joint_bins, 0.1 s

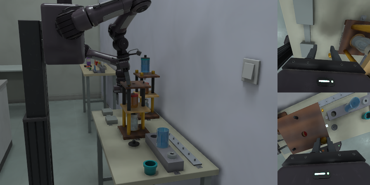R joints 113 8 -112 119 -69 1 33, 370 -6 326, 20 -5 -98, -25 -97 0, 22. L joints 20 57 -39 91 -75 -32 14, 402 346 113, 0 0 -100, 100 0 0, 45. Torso joints 860. Base. Camera 56 -1367 602, 26 94 -23, 97 -26 1

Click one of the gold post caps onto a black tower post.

126 127 126 127 129 126 127 26 128 128 128 128 128 128 128 105 128 128 128 128
